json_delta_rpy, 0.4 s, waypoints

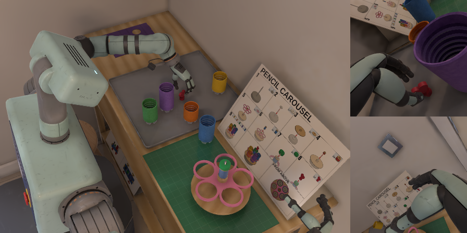R 495 -402 367, 24 97 -7, 90 -25 -37, 81, tips 13 -10 103, 18 89 104, 3 90 105. L 560 294 58, 0 -1 -100, -56 83 0, 32, tips 13 -17 104, 18 -62 105, 3 -62 105. Base. Camera 49 -641 1116, 30 58 -75, 89 -45 1

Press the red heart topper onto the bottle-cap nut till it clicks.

{"right": {"position": {"x": -0.1, "y": 0.2, "z": 0.2}}, "left": {"position": {"x": -0.1, "y": -0.8, "z": -20.3}, "rotation": {"roll": -0.1, "pitch": -0.4, "yaw": 0.3}, "grip": 0.28, "thumb": {"thumb_x": 0.3, "thumb_y": -7.0, "thumb_z": -0.6}, "index": {"index_x": 0.0, "index_y": 5.0, "index_z": -0.1}, "middle": {"middle_x": 0.0, "middle_y": 3.1, "middle_z": -0.1}}}
